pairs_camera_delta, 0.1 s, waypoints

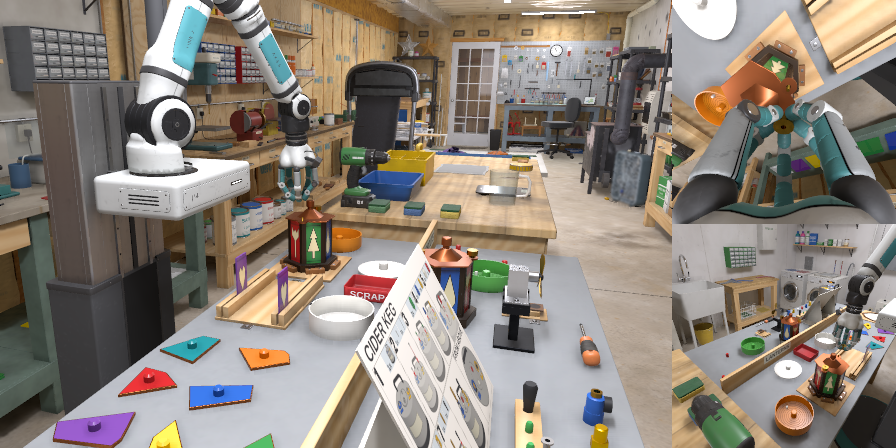R -104 -81 1559, 3 93 37, -96 -8 28, 20, tips 0 -16 146, 15 -5 146, 11 14 146, -12 16 146, -18 -5 146. Base. Camera 554, 1 -97 -26

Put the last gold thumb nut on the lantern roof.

position x=+5 y=+11 z=-4 grip=-15 thumb thumb_x=+0 thumb_y=+9 thumb_z=-5 index index_x=-16 index_y=+5 index_z=-10 middle middle_x=-13 middle_y=-13 middle_z=-10 ring ring_x=+10 ring_y=-13 ring_z=-9 little little_x=+14 little_y=+6 little_z=-8 | base forward=+0 left=+0 turn_left=+0.0
